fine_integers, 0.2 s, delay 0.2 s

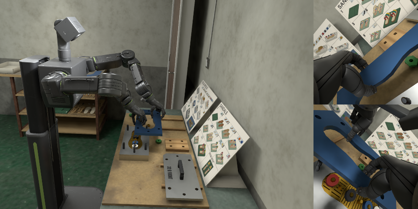R 465 -54 132, 1 1 -100, 100 0 1, 29, tips 12 18 105, 19 60 105, 6 60 105, -9 35 47, -18 35 43. L 574 44 133, 0 0 -100, -100 0 0, 41, tips 12 -11 104, 20 -65 105, 5 -65 105, -8 -34 48, -18 -34 44. Base. Camera 512 -1250 714, 4 93 -36, 100 -2 6
46504,-5358,13162,22166,22250,139,2924,1183,1804,10461,1941,5979,10533,581,5997,10524,-851,3546,4693,-1841,3545,4274,57406,4395,13250,-22196,22145,6,4149,1197,-1134,10439,1996,-6535,10520,484,-6550,10530,-821,-3431,4792,-1824,-3428,4356,0,0,0

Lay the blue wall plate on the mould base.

40534,-12768,12809,22185,22230,20,1450,1533,4293,9713,1905,4755,10242,462,4927,10165,-859,3559,4665,-1811,3550,4284,51428,-3001,12808,-22191,22214,1,2680,1447,-3585,9916,1883,-5085,10227,524,-5265,10184,-830,-3396,4850,-1797,-3432,4356,6,-11,5
